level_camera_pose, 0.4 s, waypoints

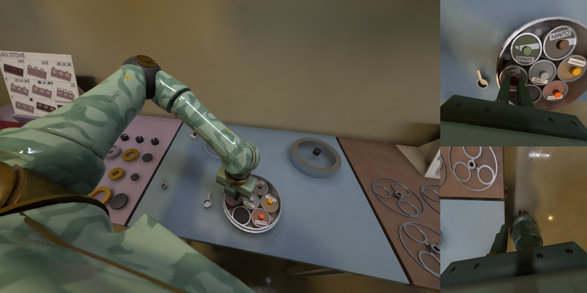R 491 372 -33, 0 100 -1, 9 -1 -100, 25. L 46 484 224, 0 100 1, 87 1 -50, 15. Base. Camera 554, 0 73 68, 100 0 0
R623593242500600499509499400025 L511621306500600501587501450015 B500500500

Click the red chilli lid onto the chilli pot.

R623593242500600500509500400025 L512624306500600501587501450030
